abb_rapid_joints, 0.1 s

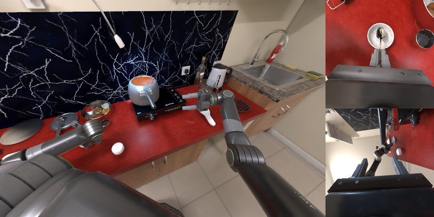R joints 58 -3 49 90 -100 15, 580 99 1051, -42 90 -12, 2 -12 -99, 65. L joints -21 62 130 27 -107 -65, 272 529 864, 0 55 -83, 100 0 0, 6. Torso joints 700. Camera 131 35 1417, 67 28 -68, 39 -92 0
T_ROB_R: MoveAbsJ [57.9,-3.4,48.6,90.1,-100.1,14.8], vmax, fine, tool0;
T_ROB_R: g_MoveTo 65.4;
T_ROB_L: MoveAbsJ [-20.6,61.9,130.4,26.6,-107.0,-64.6], vmax, fine, tool0;
T_ROB_L: g_MoveTo 6.2;
Set_torso [700.2];

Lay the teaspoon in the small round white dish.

T_ROB_L: MoveAbsJ [-20.4,58.1,129.0,22.7,-106.9,-67.7], vmax, fine, tool0;
T_ROB_L: g_MoveTo 0.0;
